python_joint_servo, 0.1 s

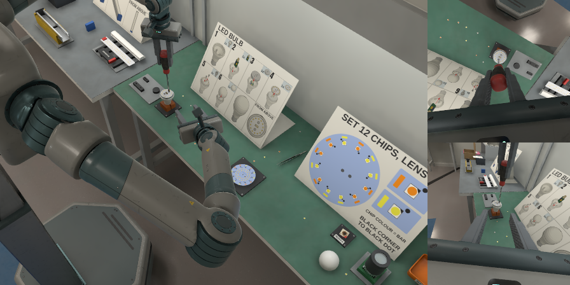R joints 46 72 -76 123 -58 18 -65, 494 -178 229, 31 86 -41, 94 -34 0, 52. L joints 88 23 -95 101 -93 85 -67, 584 53 241, 1 1 -100, -57 82 0, 29. Torso joints 792. Base. Camera -62 -924 1277, 41 45 -79, 74 -67 0
right.servo_j([0.806, 1.253, -1.320, 2.147, -1.005, 0.311, -1.130])
right.gripper.move(0.052)
left.servo_j([1.544, 0.393, -1.660, 1.757, -1.628, 1.485, -1.169])
left.gripper.move(0.029)
torso.move(0.792)
base.move(0.000, 0.000, 0.000)

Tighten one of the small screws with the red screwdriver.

right.servo_j([0.806, 1.252, -1.320, 2.145, -1.004, 0.311, -1.132])
left.servo_j([1.545, 0.396, -1.675, 1.758, -1.632, 1.467, -1.766])
left.gripper.move(0.000)
